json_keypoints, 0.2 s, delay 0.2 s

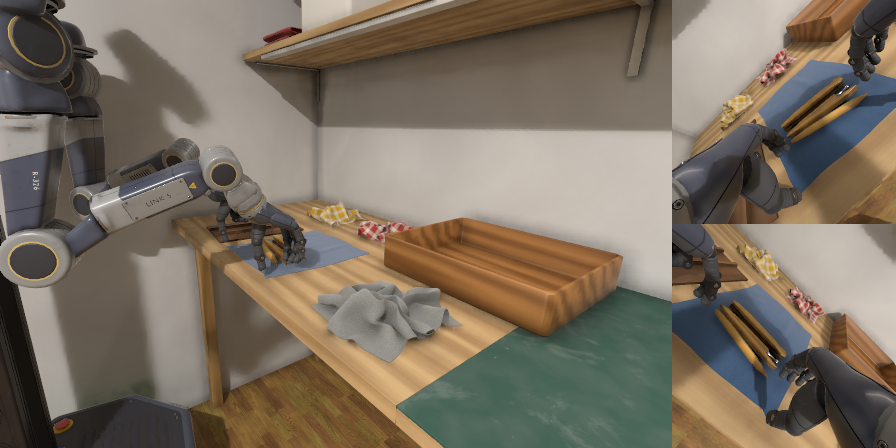R 442 -192 791, 2 0 -100, 96 29 2, 51, tips 15 13 125, 21 78 126, 4 80 126, -13 81 122, -28 83 110. L 411 13 793, 2 -1 -100, -100 0 -2, 53, tips 14 -12 125, 25 -81 127, 7 -80 126, -10 -41 66, -21 -39 60. Base. Camera 226 -893 1070, 44 86 -27, 89 -46 1
{"right": {"points": [440.4, -192.8, 911.5, 408.6, -202.7, 790.9, 476.0, -182.1, 792.1], "thumb": [15.3, 13.5, 125.4], "index": [21.0, 77.8, 126.4], "middle": [3.9, 80.1, 125.8], "ring": [-13.0, 81.0, 122.3], "little": [-27.9, 83.1, 110.1]}, "left": {"points": [409.1, 14.0, 912.5, 374.6, 13.4, 791.9, 448.1, 13.3, 793.3], "thumb": [14.5, -12.0, 124.7], "index": [25.5, -80.6, 127.0], "middle": [6.7, -80.4, 126.1], "ring": [-9.8, -40.6, 65.7], "little": [-21.1, -39.5, 59.6]}, "base": [0.0, 0.0, 0.000]}

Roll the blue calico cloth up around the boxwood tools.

{"right": {"points": [446.0, -193.5, 911.3, 408.9, -203.3, 790.8, 486.3, -182.8, 791.9], "thumb": [14.8, 9.5, 123.9], "index": [20.8, 84.6, 125.2], "middle": [3.9, 84.7, 125.5], "ring": [-12.8, 85.0, 121.1], "little": [-28.0, 86.3, 109.6]}, "left": {"points": [414.0, 15.4, 911.7, 375.8, 13.4, 791.0, 456.5, 16.5, 792.5], "thumb": [15.4, -8.9, 124.3], "index": [23.5, -84.6, 125.0], "middle": [6.1, -84.7, 124.9], "ring": [-9.9, -40.6, 65.9], "little": [-20.9, -39.5, 59.7]}}
